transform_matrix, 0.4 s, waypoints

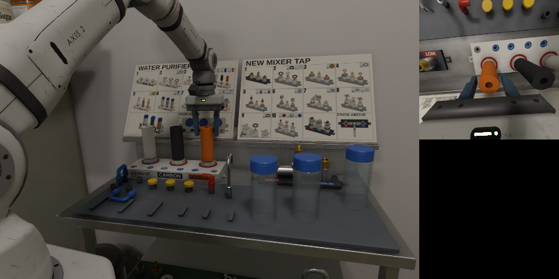R 723 -31 141, 1 0 -100, -8 100 0, 54. Camera -92 -338 343, 91 33 -25, 33 -94 -4
matrix: -0.997 -0.082 0.013 0.723 -0.082 0.997 0.002 -0.031 -0.013 0.001 -1.000 0.141; gripper: 0.054

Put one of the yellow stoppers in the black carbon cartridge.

matrix: -0.997 -0.082 0.001 0.723 -0.082 0.997 0.003 -0.031 -0.001 0.003 -1.000 0.144; gripper: 0.053
